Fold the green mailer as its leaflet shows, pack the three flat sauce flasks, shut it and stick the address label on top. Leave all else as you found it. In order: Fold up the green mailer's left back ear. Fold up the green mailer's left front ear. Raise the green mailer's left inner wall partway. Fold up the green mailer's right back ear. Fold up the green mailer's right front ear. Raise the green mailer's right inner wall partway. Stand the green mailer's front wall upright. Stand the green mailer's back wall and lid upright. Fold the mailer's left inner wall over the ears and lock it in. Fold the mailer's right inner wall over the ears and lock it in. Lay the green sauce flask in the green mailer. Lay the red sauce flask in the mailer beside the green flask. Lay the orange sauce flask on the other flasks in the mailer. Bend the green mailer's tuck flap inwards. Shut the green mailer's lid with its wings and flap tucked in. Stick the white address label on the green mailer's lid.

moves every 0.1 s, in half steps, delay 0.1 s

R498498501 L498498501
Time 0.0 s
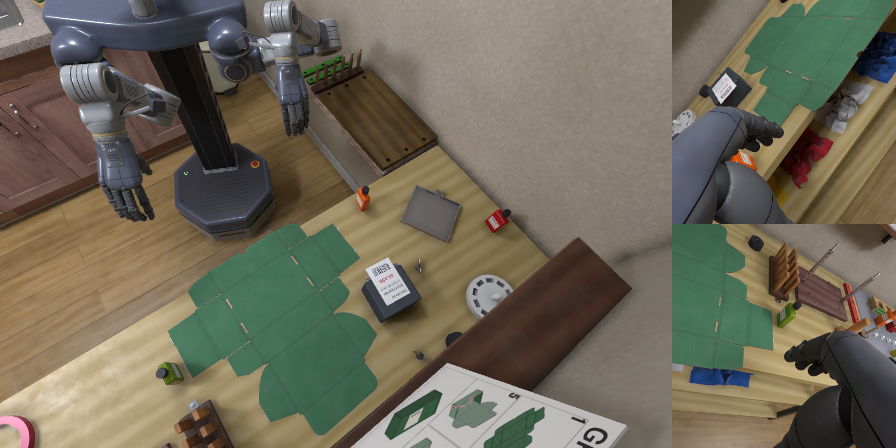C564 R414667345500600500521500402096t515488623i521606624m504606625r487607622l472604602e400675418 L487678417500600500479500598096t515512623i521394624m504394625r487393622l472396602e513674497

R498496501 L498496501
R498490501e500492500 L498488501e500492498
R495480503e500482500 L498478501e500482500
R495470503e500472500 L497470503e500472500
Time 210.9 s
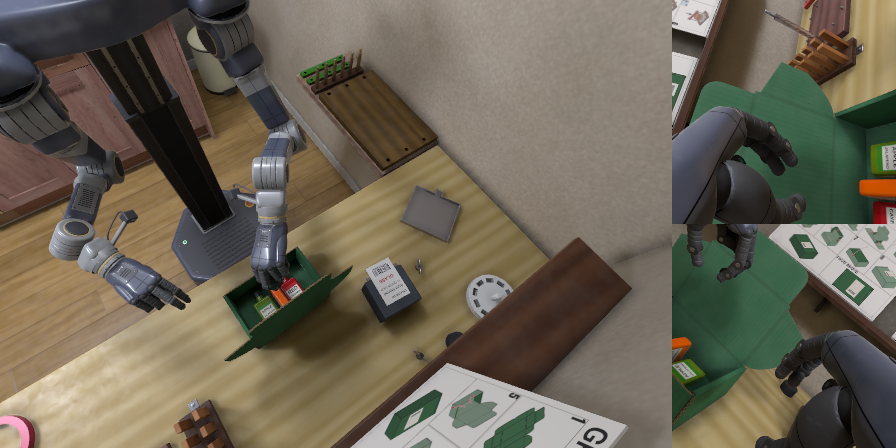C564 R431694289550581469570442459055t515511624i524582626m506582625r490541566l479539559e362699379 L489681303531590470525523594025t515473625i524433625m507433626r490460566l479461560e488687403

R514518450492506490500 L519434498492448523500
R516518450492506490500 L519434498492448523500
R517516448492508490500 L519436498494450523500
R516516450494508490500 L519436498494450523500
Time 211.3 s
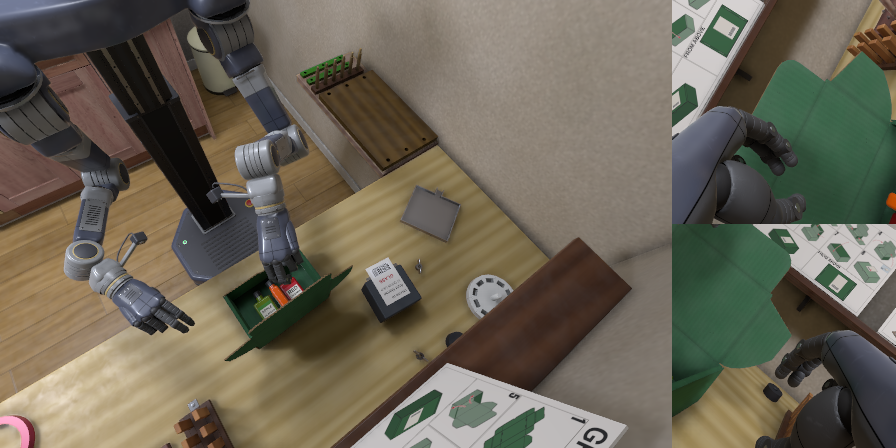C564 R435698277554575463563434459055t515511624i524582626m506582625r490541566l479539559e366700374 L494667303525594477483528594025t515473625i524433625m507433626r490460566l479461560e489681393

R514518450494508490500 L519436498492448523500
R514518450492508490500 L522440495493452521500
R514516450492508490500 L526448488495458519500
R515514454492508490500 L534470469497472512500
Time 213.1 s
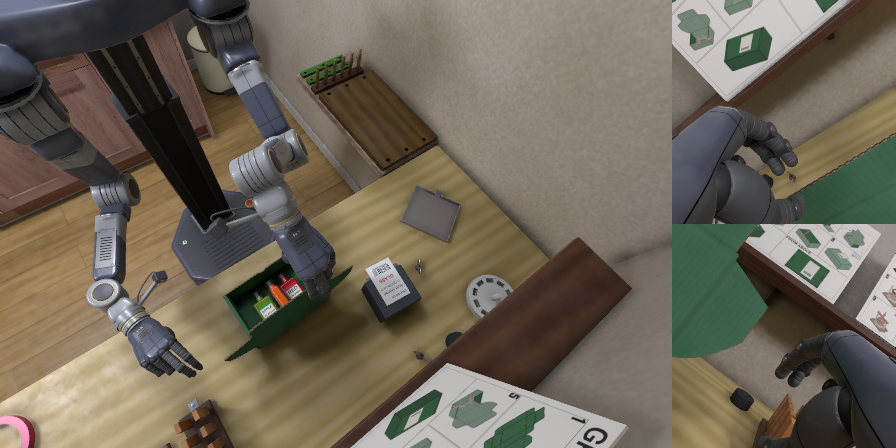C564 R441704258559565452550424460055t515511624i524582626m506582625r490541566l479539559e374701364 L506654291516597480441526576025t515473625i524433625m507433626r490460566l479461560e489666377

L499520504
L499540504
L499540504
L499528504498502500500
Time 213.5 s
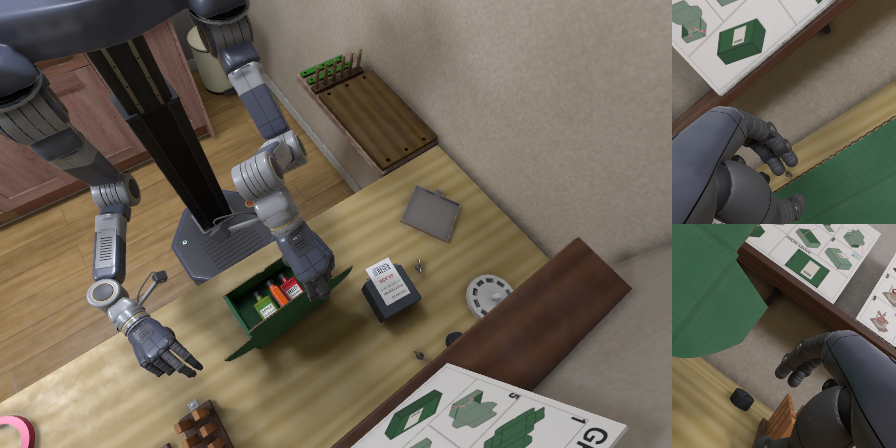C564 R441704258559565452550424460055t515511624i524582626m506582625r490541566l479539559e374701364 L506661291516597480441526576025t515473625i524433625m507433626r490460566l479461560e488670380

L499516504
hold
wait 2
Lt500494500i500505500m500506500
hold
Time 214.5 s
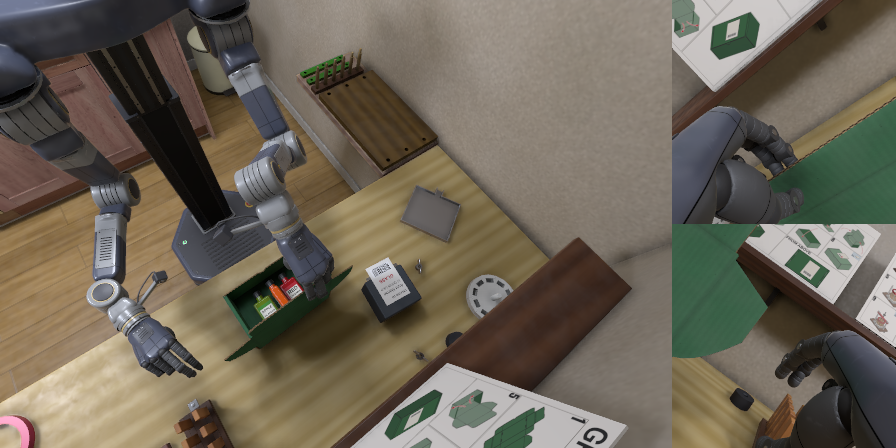C564 R441704258559565452550424460055t515511624i524582626m506582625r490541566l479539559e374701364 L506663292516597479441526577010t515466625i524440625m507442626r490460566l479461560e488672381

Lt500495500i500505500m500506500
Lt500494500i500505500m500505500
Lt500499500i500505500m500501499
Lt501489496i499504498m499506496l500500499
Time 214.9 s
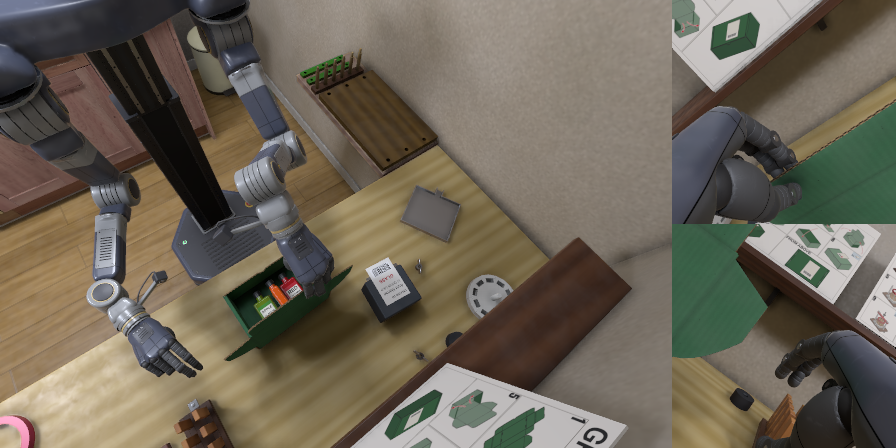C564 R441704258559565452550424460055t515511624i524582626m506582625r490541566l479539559e374701364 L506663292516596479441526577001t515462625i524446626m507446627r490460566l479461560e488672381

Lt503473487i497511494m498514492r500500498l500500498
Lt506459476i495518490m498520488r500500497l501500497
Lt507458473i495520489m498522486
Lt507459474r500500497l501499497
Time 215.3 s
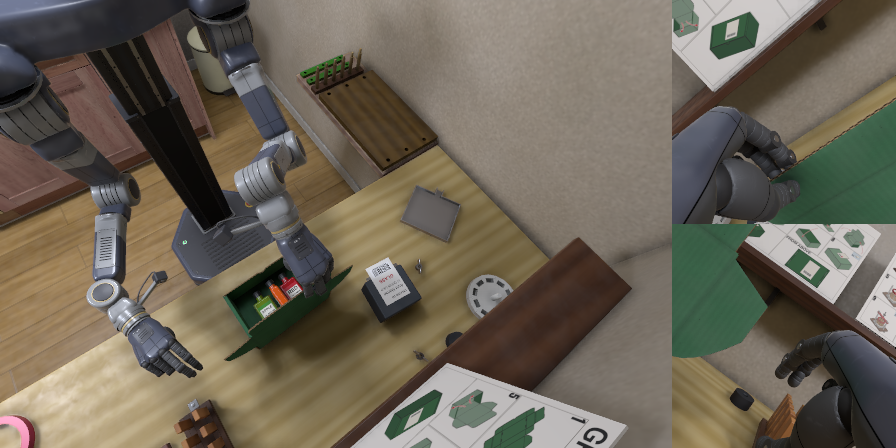C564 R441704258559565452550424460055t515511624i524582626m506582625r490541566l479539559e374701364 L506663292516597479441526577000t514458624i524446625m505447625r490460564l479461557e488672381

Lt507460475r500500497
L499494504i496521489l500500498
Lr500500497l500500498
hold
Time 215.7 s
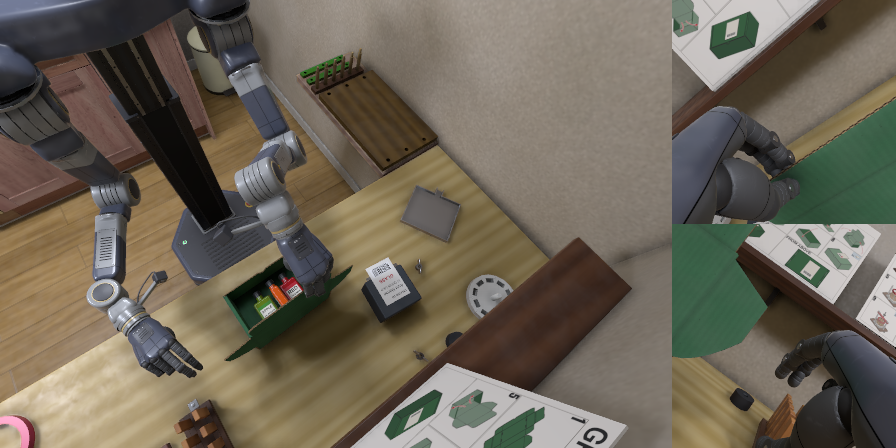C564 R441704258559565452550424460055t515511624i524582626m506582625r490541566l479539559e374701364 L506663292516597479441526577000t515458624i523446625m507447625r490460561l479460555e488672381

Lr500499497l500499498
hold
L499496504
L496498507495498495500t506460475r499499499l500499498
L490500514492498492500
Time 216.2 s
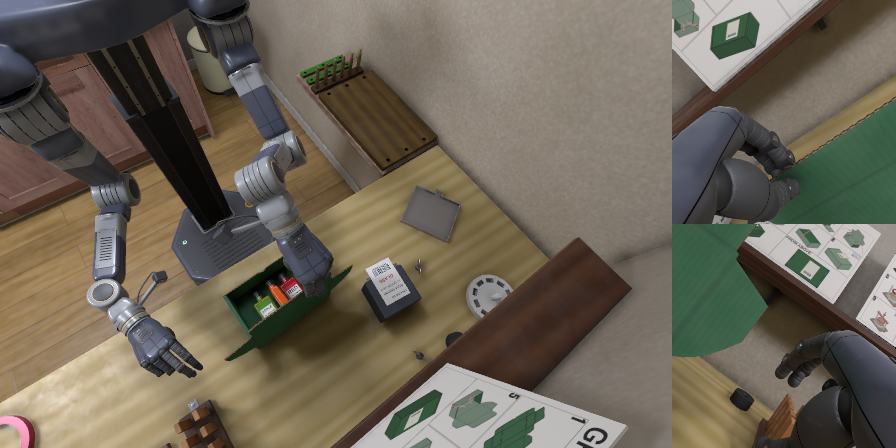C564 R441704258559565452550424460055t515511624i524582626m506582625r490541566l479539559e374701364 L506663292516596479441527576000t515458624i523446625m507447625r490459557l479459552e488673382

L484502523486500488500e498532533
L481504528481500485500m497523485r500499499
L480504530477500484500
L478508530478500482500
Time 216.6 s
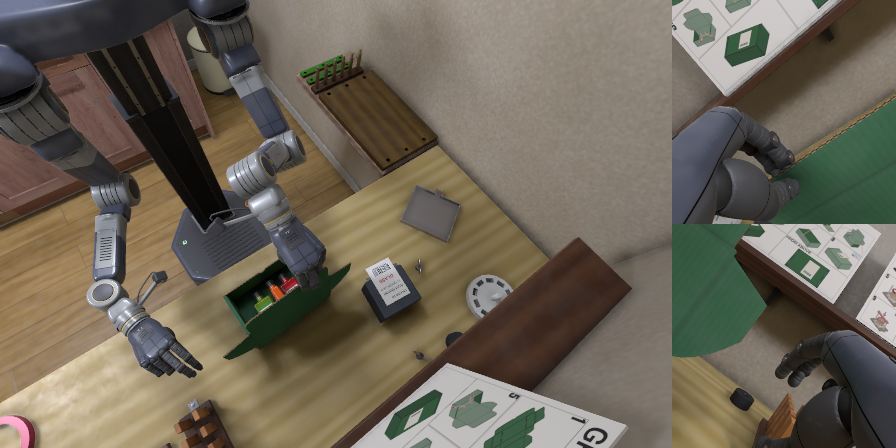C564 R441704258559565452550424460055t515511624i524582626m506582625r490541566l479539559e374701364 L503663296525591468444541572000t515458624i523446625m507447625r490458556l478458551e486682390

L478514530476500480500
L478522532472500479500
L477530534470500478500
L480538530470498478500
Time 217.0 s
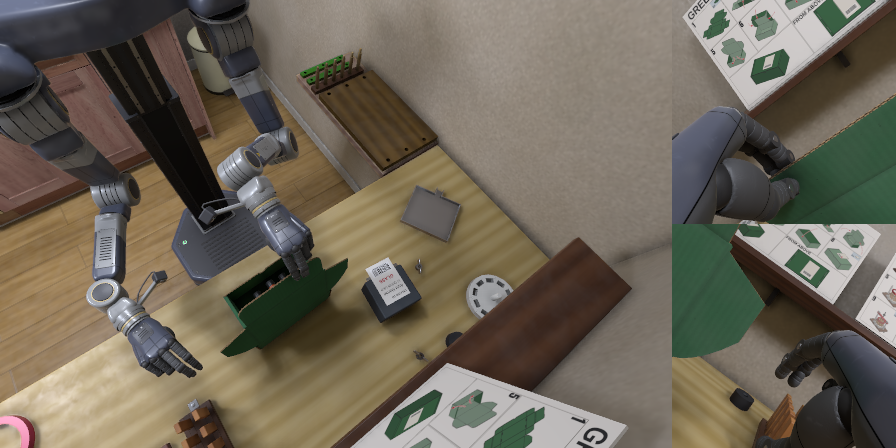C564 R441704258559564452550424460055t515511624i524582626m506582625r490541566l479539559e375701364 L499665302539578450453563561000t515458623i523446625m506446626r490458556l478458551e478693406

L488550522469498476500
L495562513469498474500t506462477r500499500
L503572503472498479500t507461475m498523486
R502502499 L510574492478500482500
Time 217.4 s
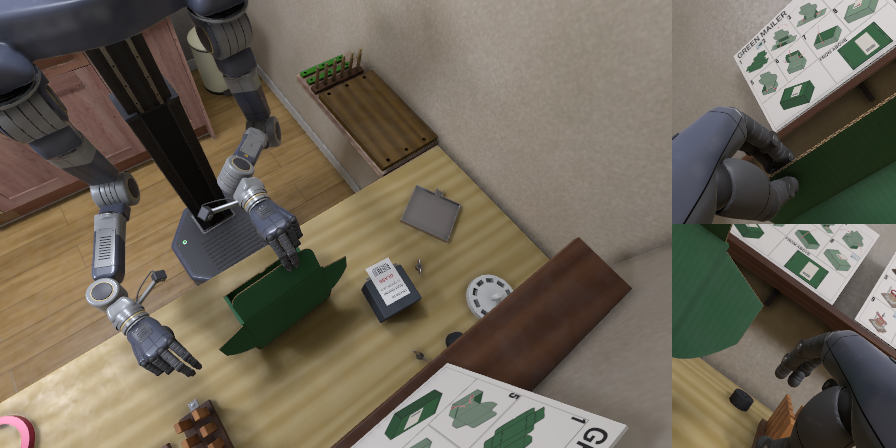C564 R441704258559564452550423460055t515511624i524582626m506582625r490541566l479539559e375701364 L495671306552554434467584542000t515457623i523446625m506446625r490457556l478458551e464700423

L511558490484500488500t507460474i496520490
L508546494491500494500
L505536495497500497500
L505528497
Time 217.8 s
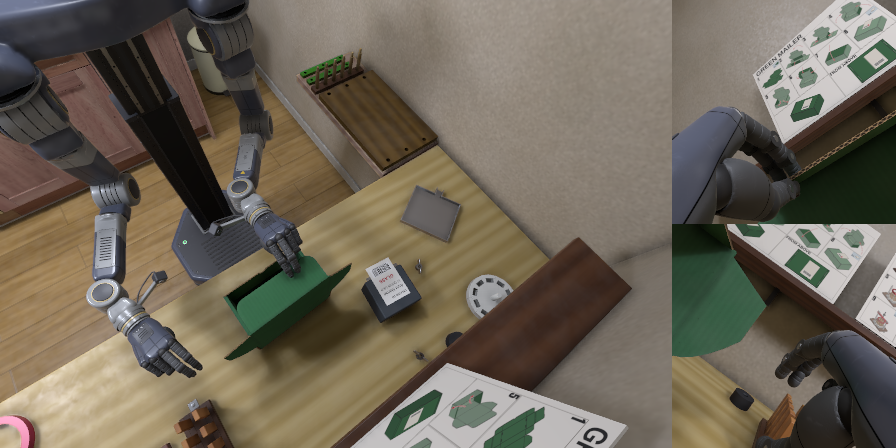C564 R441704258559564452550424460055t515511624i524582626m506582625r490541566l479539559e375701364 L496677305556538427476592530000t515459624i524447625m506445625r490457556l478458551e462701426

hold
hold
L505522497t503473487i497512495m499515493
Lt500495498i499502499m500503499
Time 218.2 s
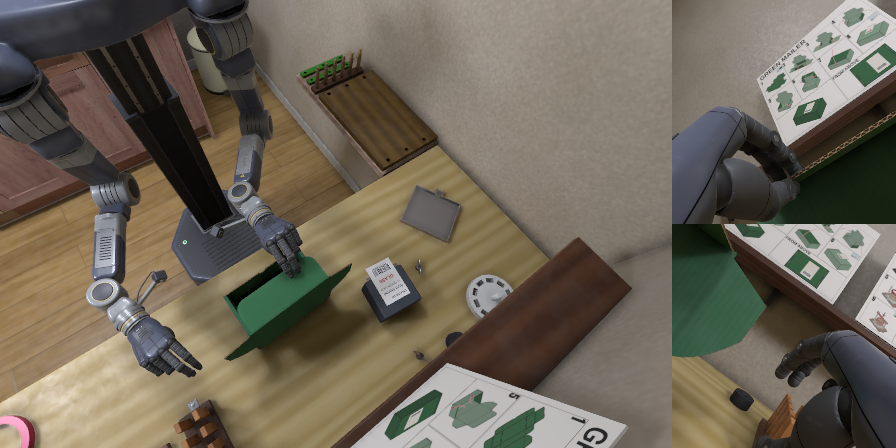C564 R441704258559564452550424460055t515511624i524582626m506582625r490541566l479539559e375701364 L497678304557537426477593529000t515459624i524447625m506445625r490457556l478458551e462701427

L505530497t500501500i500499500m500499500
L502536499t500502500i500498500m501497500
L502536499t500502499i500497500m500497500
L502532499t500505499i500495500m500496500r500501501l500501501
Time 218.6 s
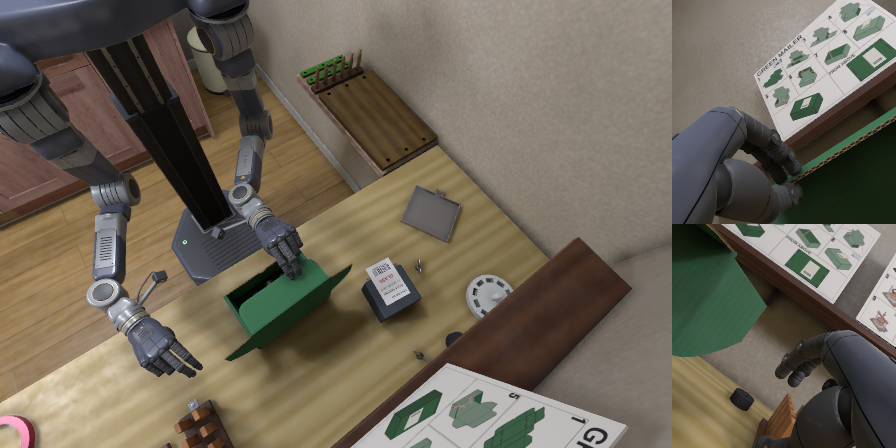C564 R441704258559565452550424460055t515511624i524582626m506582625r490541566l479539559e375701364 L497682304556539427476592531008t515464625i524443625m506441626r490457556l478458551e461701427

L503528497t500505499i500494500m500496499r500502504
L505524497i499495500r500501503l501502505
L505518495t500501500i499496500r500501507l501501504
Lr500501505l501502504
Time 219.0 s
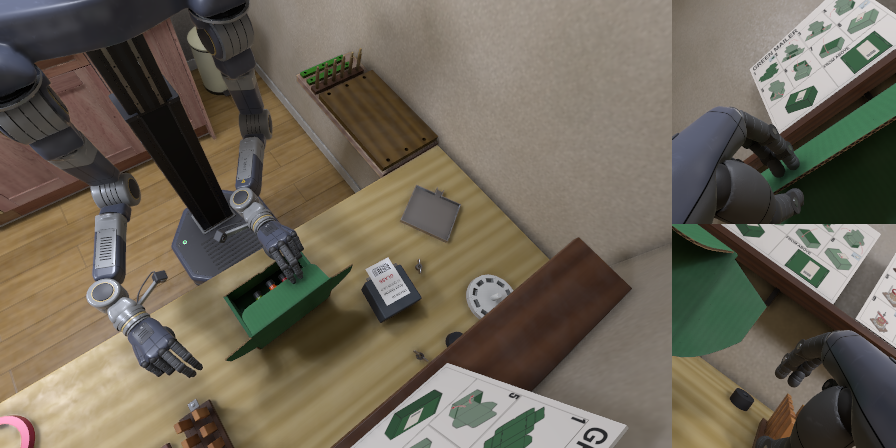C564 R441704258559565452550424460055t515511624i524582626m506582625r490541566l479539559e375701364 L497686304556540427476592531020t515469624i524436625m506434626r490459560l479460554e461701427

L499494504505500503500m500504499r500501505l501502503
L493476513509500506500i500501500m500505499l500501503
L489454518514498512500t500499500i500502500m501506499r500500502l500500502
L486438523517498514500
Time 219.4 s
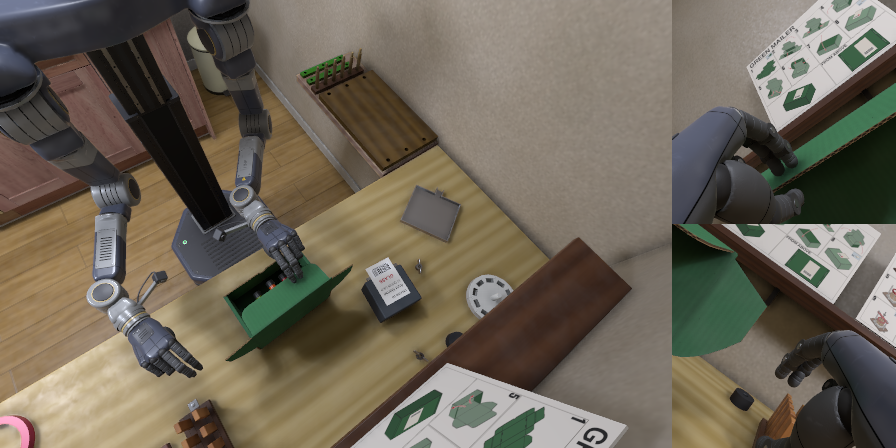C564 R441704258559565452550424460055t515511624i524582626m506582625r490541566l479539559e375701364 L496683305555545429473590535019t515468624i523435625m506435625r490460565l479462558e460701428

L484428525519500515500m500504499l500499501
L483430529519500513500i500502500
L499456547516502510500i500503500m499500500
L521488565509502506500i500502500m500500501
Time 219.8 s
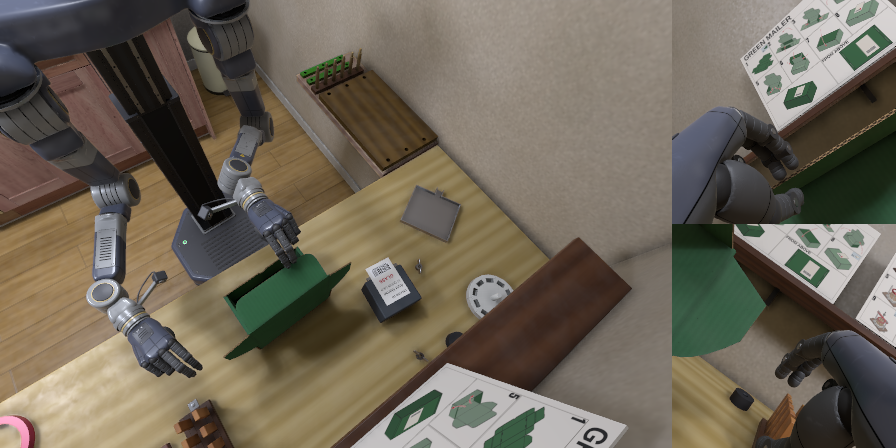C564 R441704258559565452550424460055t515511624i524582626m506582625r490541566l479539559e375701364 L493669311550559436464581546015t515468624i523437625m506439624r490460566l478461559e462700425

L542510580
L551522585502500500500
L557534570502504500500
L560544550500506500500
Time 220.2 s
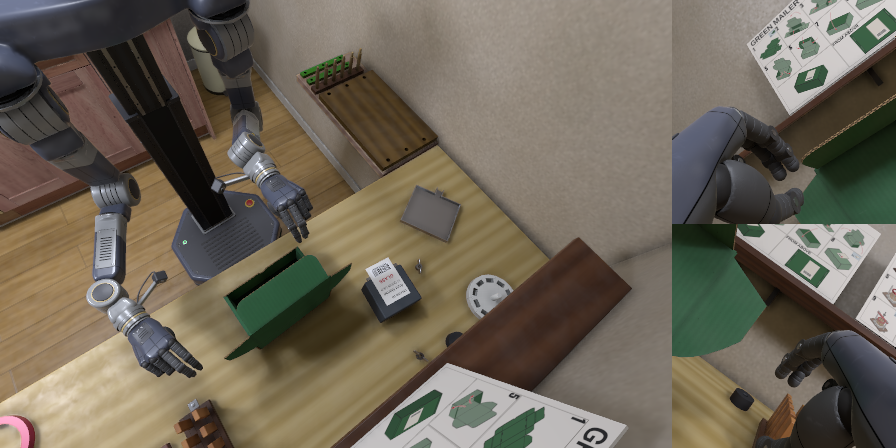C564 R441704258559564452550424460055t515511624i524582626m506582625r490541566l479539559e375701364 L502672328547562438462578550014t515468624i523439625m507439625r490460566l478461559e447700438

L559548529500508500500
L554548513502510500500
L550546504502510500500
L549546504500510500500
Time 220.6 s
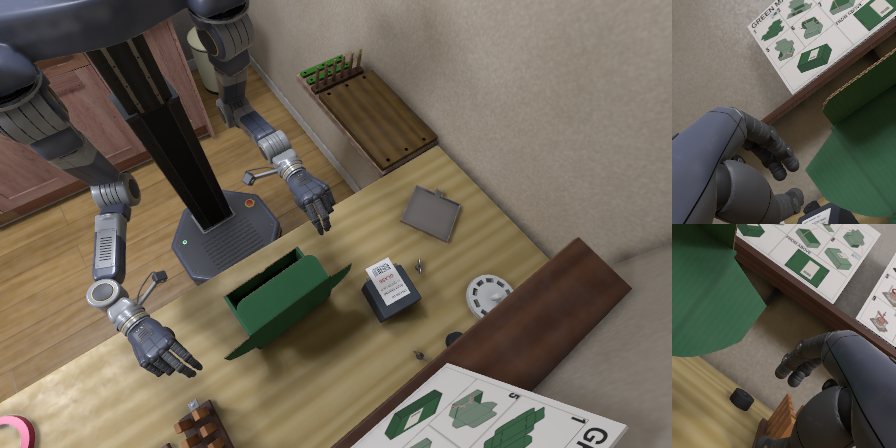C564 R441704258559565452550424460055t515511624i524582626m506582625r490541566l479539559e375701364 L515682333543563435466578553014t515468624i523439625m507439625r490460566l478461559e445700439

L549546504500510500500
L550548504502510500500
L557554504502512500500
L563558503500514500500
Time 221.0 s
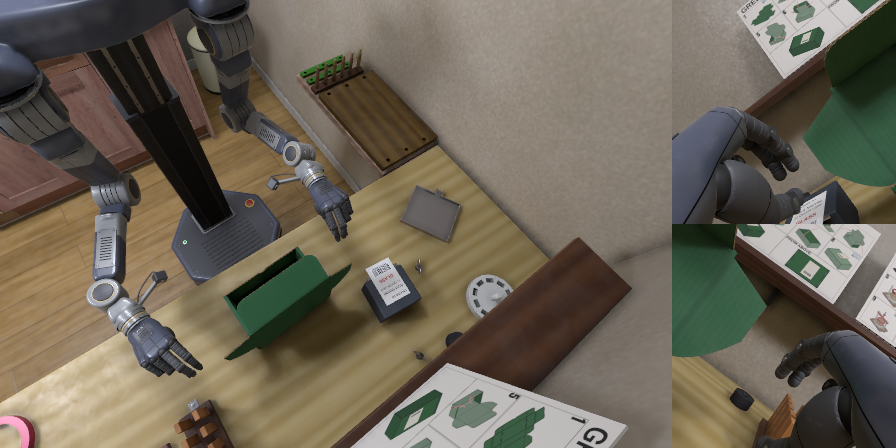C564 R441704258559565452550424460055t515511624i524582626m506582625r490541566l479539559e375701364 L526693333538564433469577556014t515468624i523439625m507439625r490460566l478461559e449701435

L557550504500512500500
L542536504500508500500
L522520503500504500500
hold
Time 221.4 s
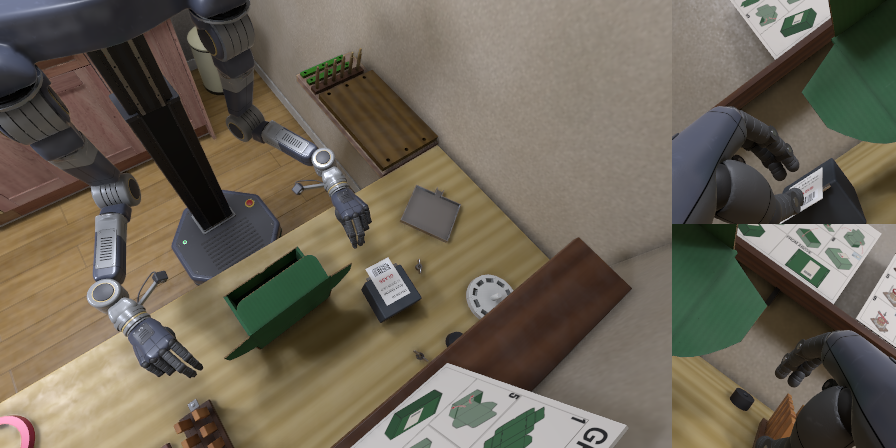C564 R441704258559565452550424460055t515511624i524582626m506582625r490541566l479539559e375701364 L537703333532564430473577558014t515468624i523439625m507439625r490460566l478461559e454701429

hold
hold
hold
L500500502
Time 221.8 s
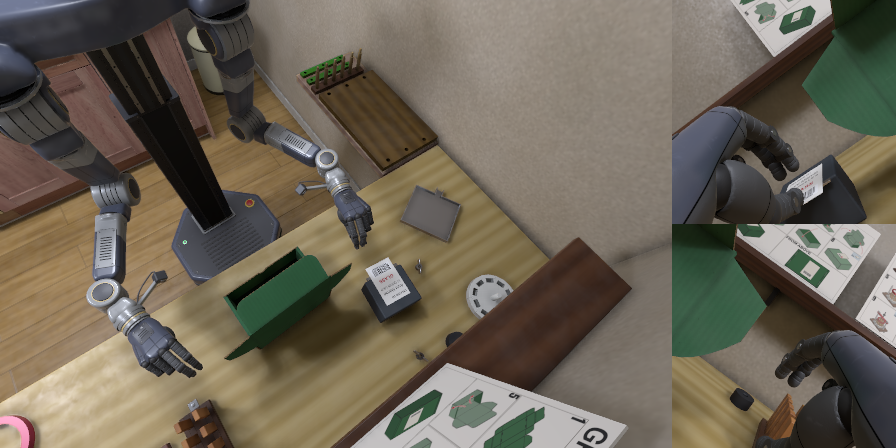C564 R441704258559565452550424460055t515511624i524582626m506582625r490541566l479539559e375701364 L537704333532564430473577558014t515468624i523439625m507439625r490460566l478461559e454701429

R502498500 L498500500t500507500i500493500m500492500
R510498500 L498498491t500516500i500485500m500484500
R522498501 L495498478t500520500i500481500m500480500
R537500499 L494498464m500486500
R546500497 L495498453
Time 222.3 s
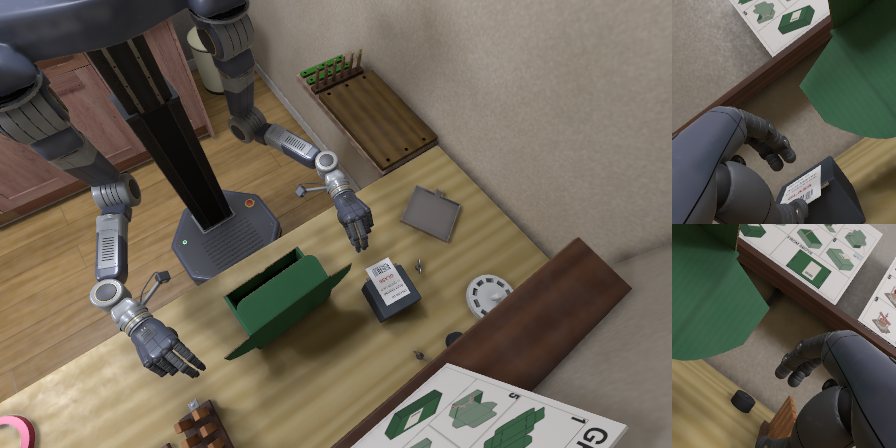C564 R445704258559565452550424459055t515511624i524582626m506582625r490541566l479539559e376701363 L537704330532564430473577558047t515484624i523422626m507422626r490460566l478461559e456701427

R547498495 L496500456
R541498493 L497498462500498500500
R534498496 L495498468
R527498500 L494498476
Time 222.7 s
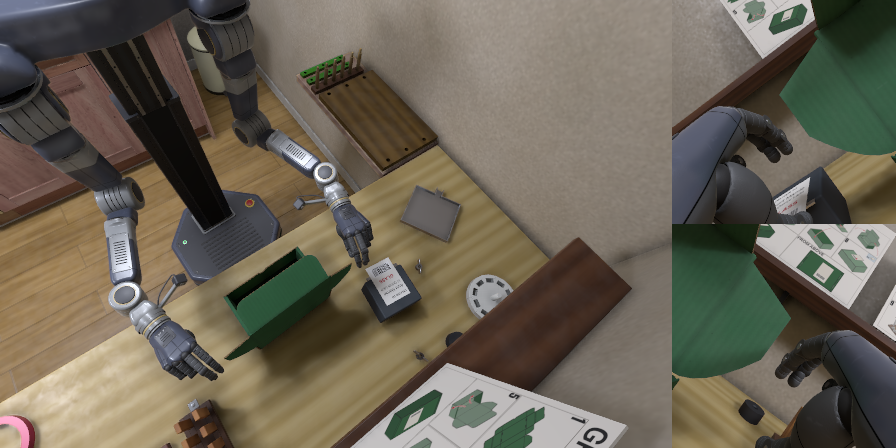C564 R455704256559565452550424460055t515511624i524582626m506582625r490541566l479539559e379700359 L537704320533564431473577558056t515489624i523419625m507418626r490460566l478461559e459701423

R517498506 L489498487
R509498513 L487498495
R503498511 L490498500
R500498508 L492498500
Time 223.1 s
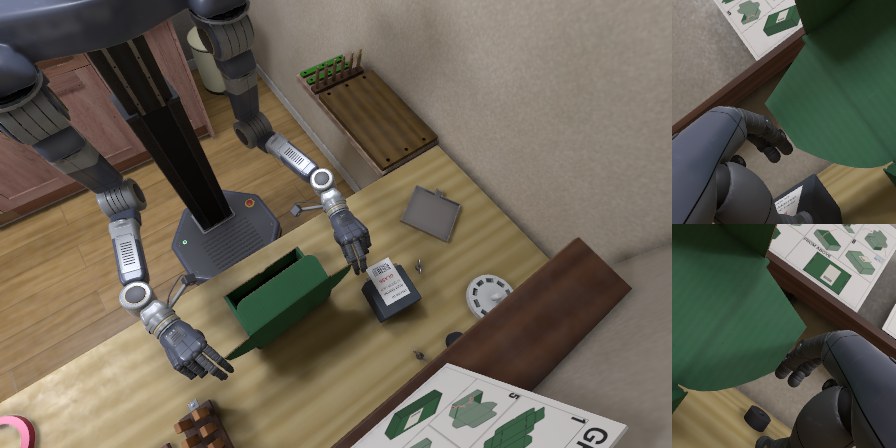C564 R458704257559565452550424460055t515511624i524582626m506582625r490541566l479539559e379700359 L535704317533564431473577558056t515489624i523419625m507418626r490460566l478461559e459701423

R500500508 L491498502
R500500510 L491498504
R501498515 L486500505
R499498520i501500500 L482500506
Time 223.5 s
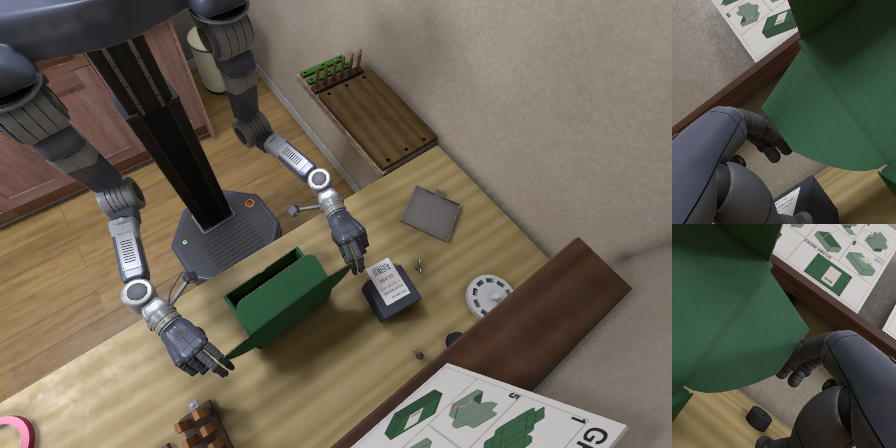C564 R458704259559565452550424459055t515511624i523582626m506582625r490541566l479539559e378701360 L533704318533564431472577558056t515489624i523419625m507418626r490460566l478461559e458701425

R496498524 L479500509
R493500527 L476500513i502499500
R491500535i503501499 L469500517
R492502541 L462502520i503499500
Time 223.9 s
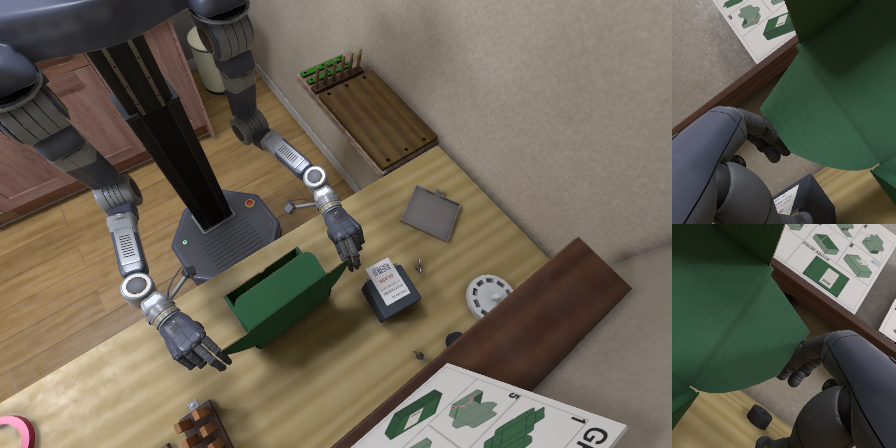C564 R456704262559564451549424459055t515511624i522581626m506582625r490541566l479539559e374701364 L530704321533564431472577557056t515489624i522419625m507418626r490460566l478461559e455701428

R494502548 L454504518
R499502553i503502500 L449504514i503499500
R505504555 L445504507
R514504553i502501501 L445504499i502500500
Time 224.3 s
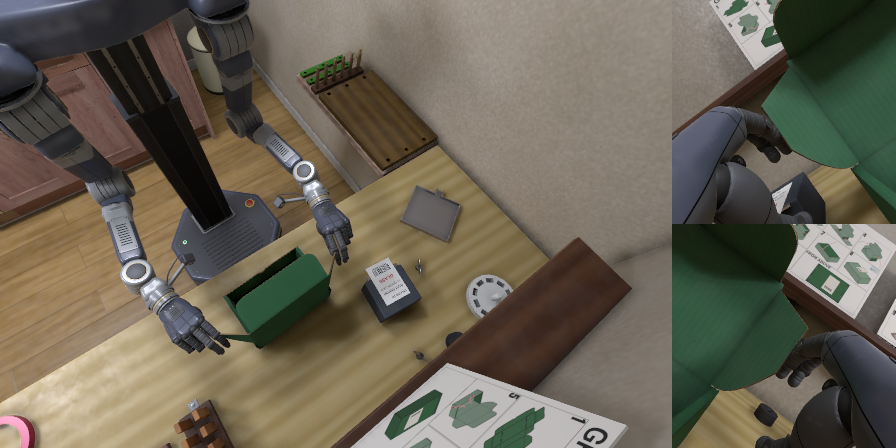C564 R455705272559564452550424459055t515511624i524582625m506582625r490541566l479539559e367701370 L521705324533564431472577558056t515489624i524418625m507418626r490460566l478461559e449701435

R521502548 L449504492
Ri500500501
R491500485i500499500 L516500504
R478494454504496501500i499499500 L551494510501504502500
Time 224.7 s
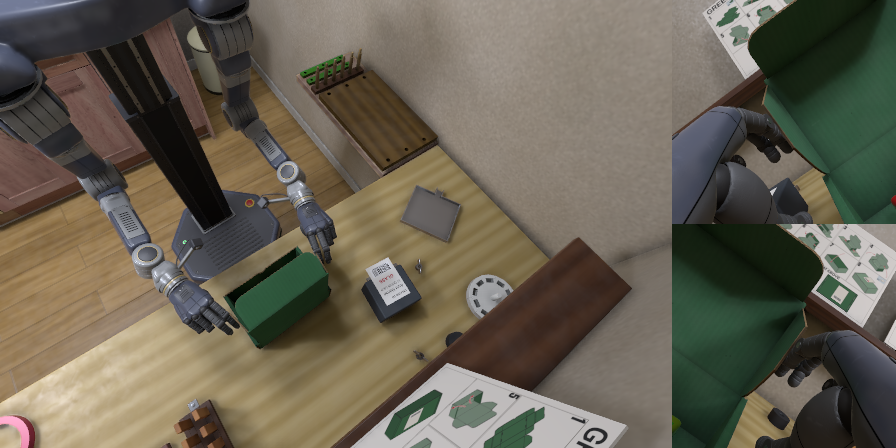C564 R458706279559565452550424459056t515511624i525583626m506582625r490541566l479539559e365700372 L513705323533564431472577558056t515489624i525418625m507418626r490460566l478461559e448700438

R482482440514486501500 L563484505507514514500i499500500
R493472443528476505500i499499500 L557472493512524526500
R508462450541468510500 L548462481520532538500
R518456459551462512500e604472379 L536456472524538545500i499500500
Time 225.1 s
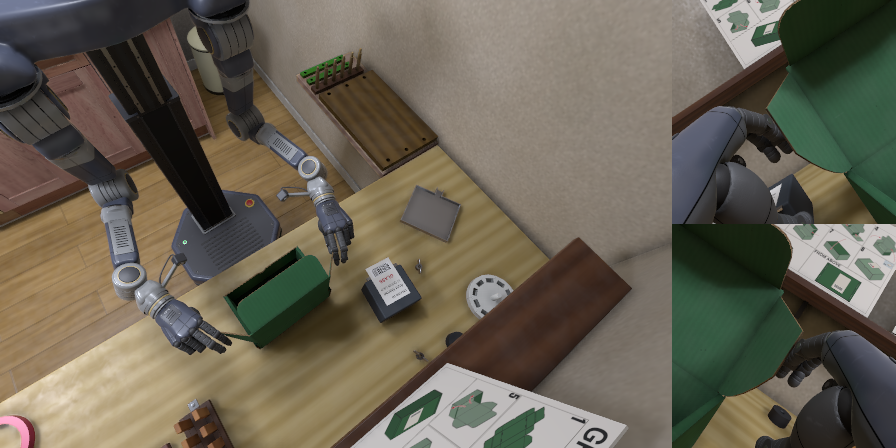C564 R455702268563572470557431456055t515511624i524582626m506582625r490541566l479539559e380700358 L525701323514572432471569566056t515489624i525418625m507418626r490460566l478461559e460701423

R526454463552458513500 L529454466525542549500
R536454472553458511500 L518454459523542549500
R549454483553458511500 L505452448523542549500
R555456493547460511500 L493456445520540544500
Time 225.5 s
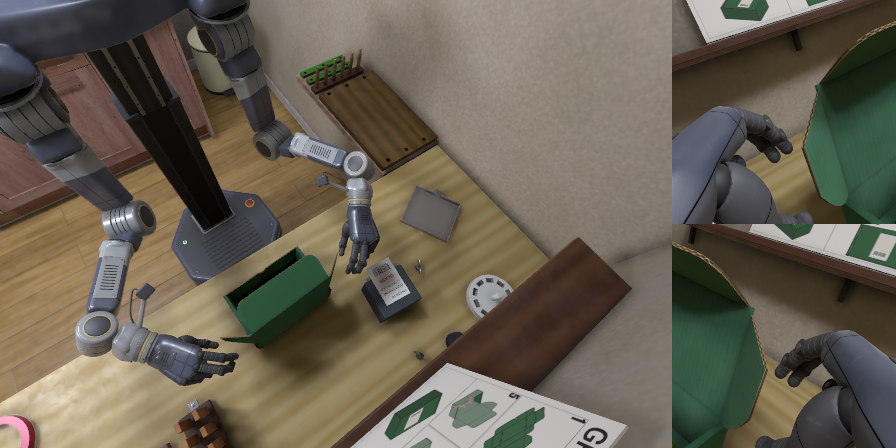C564 R462693262558579520576455453055t515511624i524582626m506582625r490541566l479539559e397687329 L529692314467579449473544585056t515489624i524418625m507418626r490460566l478461559e485688402

R548464499535468509500 L491464454517530533500
R531476501523480506500 L491476469511520521500
R514488503512492503500 L493486488
L496494499500502502500
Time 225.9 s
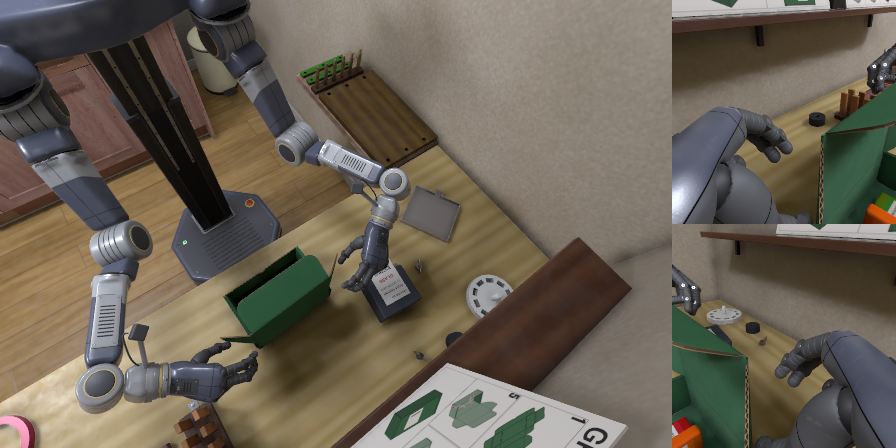C564 R471686262546573550588471462055t515511624i524582626m506582625r490541566l479539559e402674316 L527686306441573467483529594056t515489624i524418625m507418626r490460566l478461559e496676393

hold
hold
R502498511 L491500504
R501498521 L480500505502500500500
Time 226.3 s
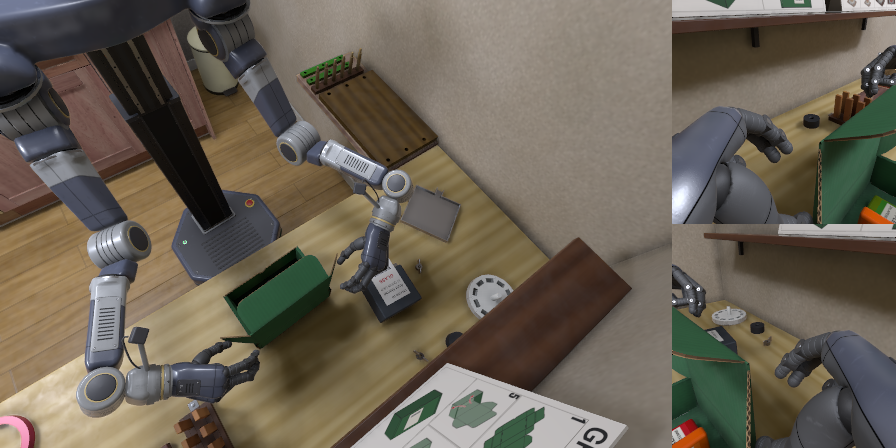C564 R471686262546573550588471461055t515511624i524582626m506582625r490541566l479539559e403675317 L527685306441573467483530594056t515489624i524418625m507418626r490460566l478461559e495677393

R502500533 L467500508
R504500544t501501500 L456500510
R507500549 L453502507498498500500
R507502547499500496500t502501500 L454502503494500499500t501499501
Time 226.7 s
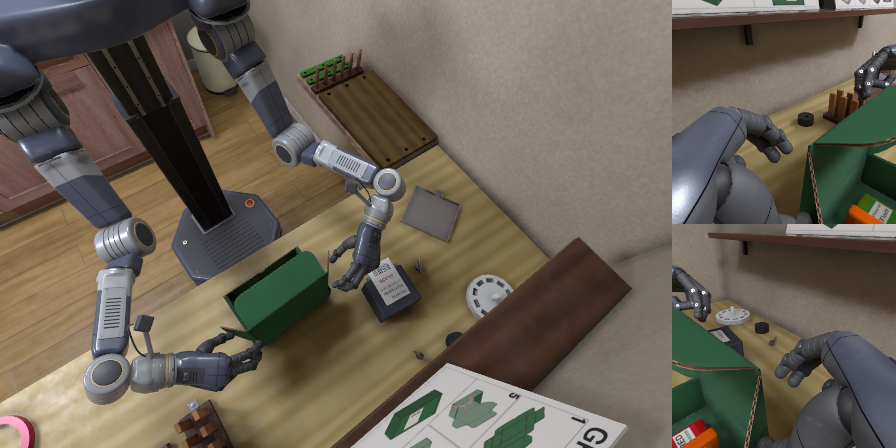C564 R472686270546574549588471461055t513511624i524582626m506582625r490541566l479539559e403680323 L520686307441573467483529594056t514489624i524418625m507418626r490460566l478461559e490682395

R504506542498500491500t503501500 L457506506490500498500t502499501
R499510539495500486500 L462512511486500499500
R489516536494500484500t504501500 L468518521482500498500t503498500
R479520534493500480500 L473522528478500497500
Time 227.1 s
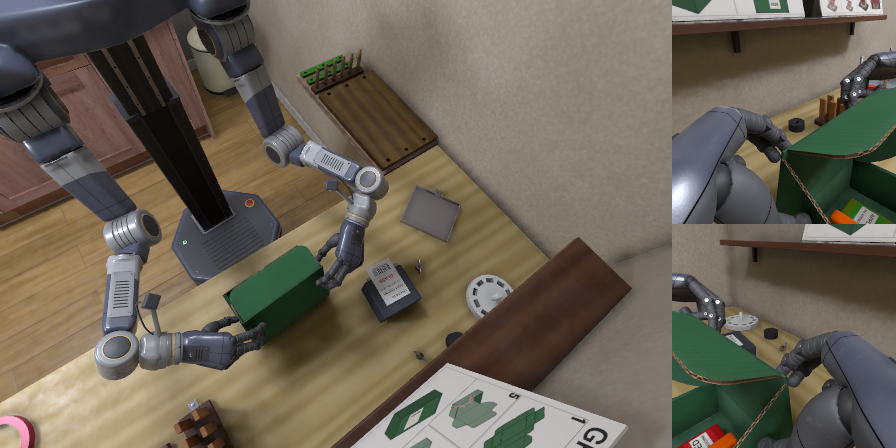C564 R473688278552572547585463462055t513512624i524582626m506582625r490541566l479539559e400687332 L511688309442571461484537592056t514489625i524418625m507418626r490460566l478461559e482689400

R475526533491500477500t504501501 L474526531476500496500
R475532533490500475500t504500501 L476530531474500496500t502500500
R476536529490498475500 L478536532472500495500
R475540525488498474500 L480540530472500495500
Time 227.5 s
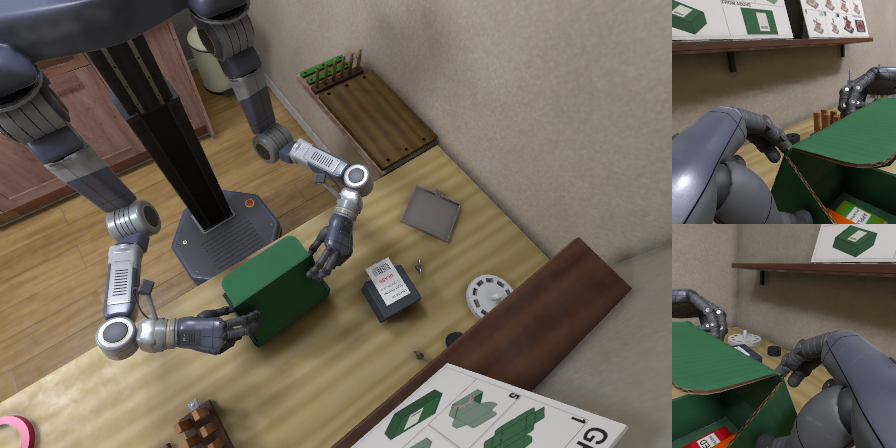C564 R468694284563565542578447466053t516514625i524582626m506582625r490541566l479539559e394694342 L507693315444565448485553583055t515487624i524418625m507418626r490460566l478461559e473695408

R476542521488500474500t502498500 L486542525472500495500
R479542518492502475500 L488540522474500496500t501501500
R486534513493500480500t501498500 L492530517480500497500
R492524508495500486500t500498500 L493522511486500499500
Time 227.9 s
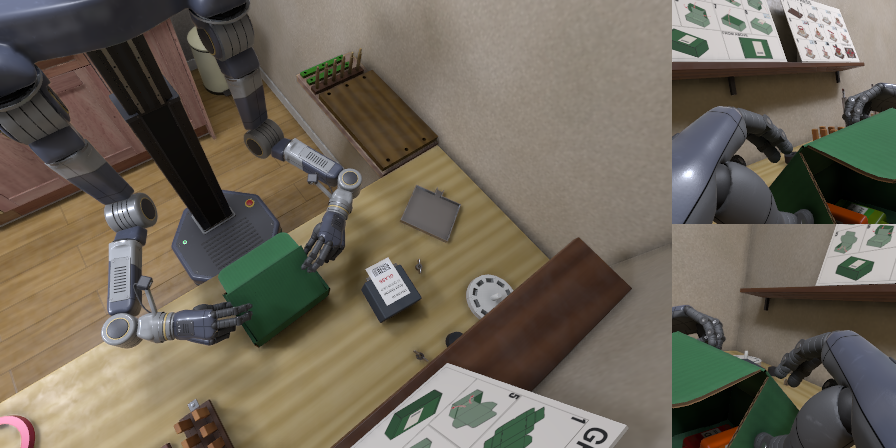C564 R464702288574555537566431471053t517513625i524582626m506582625r490541566l479539559e390697348 L504702320447556436487569571055t516487624i524418625m507418626r490460566l478461559e468698413

R497512505t500497500 Lt501501500
hold
Rt499497500
Lt501501500
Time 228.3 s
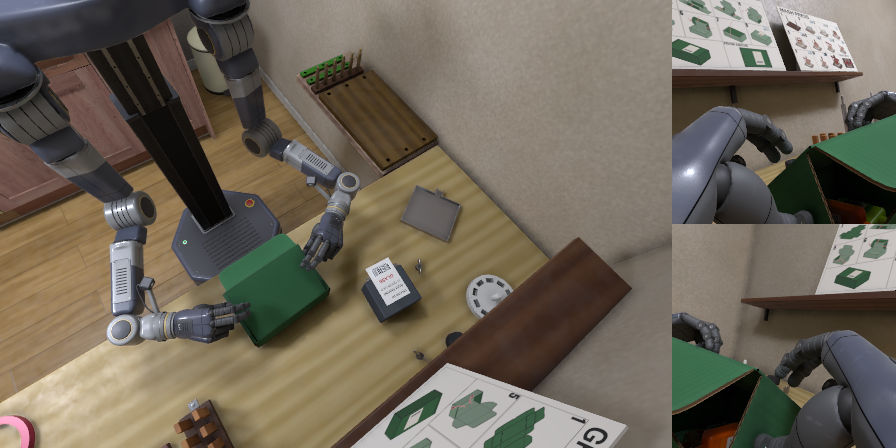C564 R463704289576553537563428472054t516512624i524582626m506582625r490541566l479539559e390697348 L503704320447553434488572568056t515488624i524418625m507418626r490460566l478461559e467698414

L500498502
L504492507500498498500
L509480515505496497500t501500500
R500500502 L511458521516486494500
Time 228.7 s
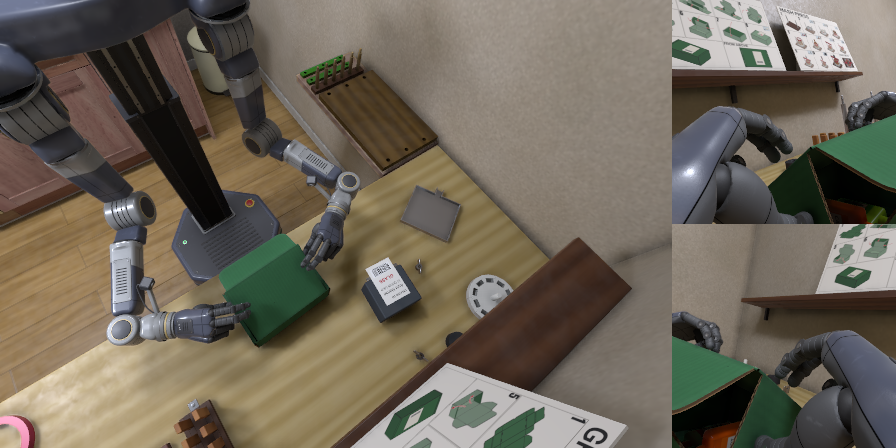C564 R463704289576553537564428472056t515511624i524582626m506582625r490541566l479539559e390697348 L504703321448554434488572569056t516489624i524418625m507418626r490460566l478461559e467698414

R500500500t499499500 L512436526526476488500t499499500
R500500500 L506420524535468482500
R500502498498498500500t499500500 L497412520540462479500
R499502496 L482410514541458477500
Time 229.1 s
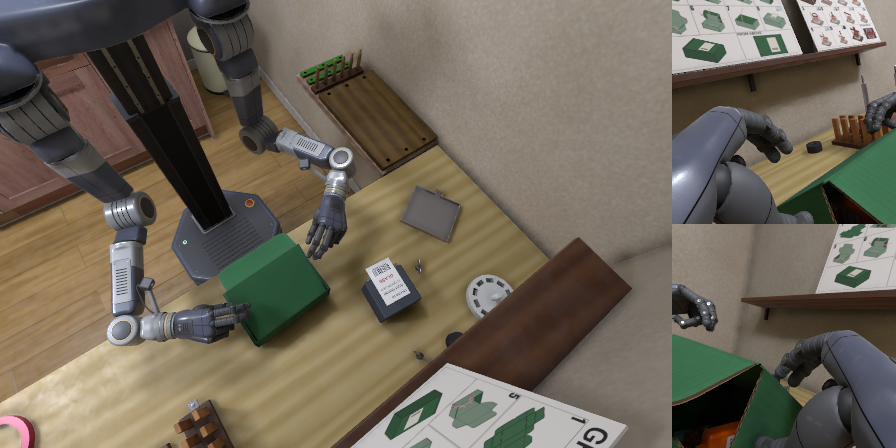C564 R463705288576553537564428472056t515511624i524582626m506582625r490541566l479539559e390697347 L507689326467573440480557580056t515488624i524418625m507418626r490460566l478461559e464699418

R499502496 L466418506541458477500
R501504496 L447444489540460481500
R501502496500498500500 L430472473537462482500
R500502498t500501500 L419496460533466483500
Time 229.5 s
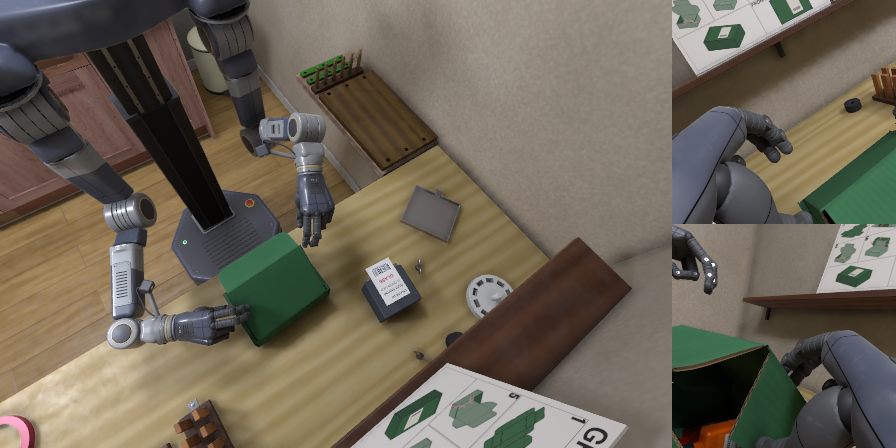C564 R464705287576553537564428473056t515511624i524582626m506582625r490541566l479539559e391696346 L499676326495591459462536585056t515488624i524418625m507418626r490460566l478461559e466697410

R500502498 L416512455529470484500
L420528458519478488500
R500500500i499499500 L424540465510486492500
R500500500500500500500 L442540476505492495500
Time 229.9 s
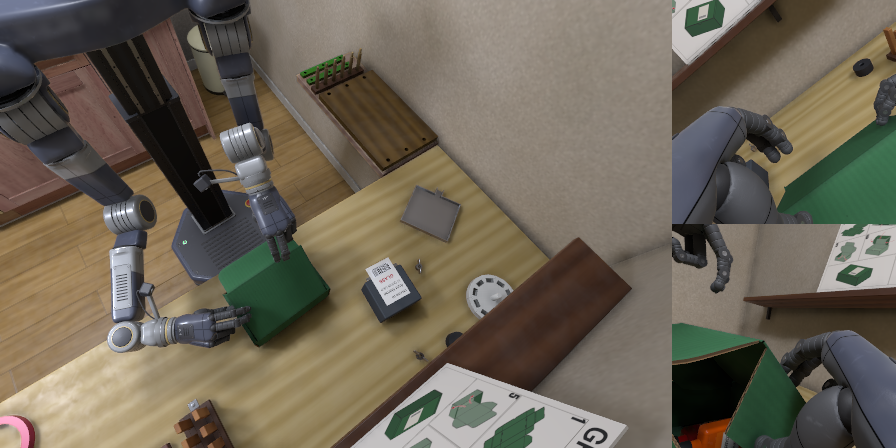C564 R464706286575553538564428474055t516511624i524582626m506582625r490541566l479539559e391696345 L481680317511597477449525582056t515488624i524418625m507418626r490460566l478461559e463695402

L461530484505496497500
L482516491
Rt499501500
L500498502
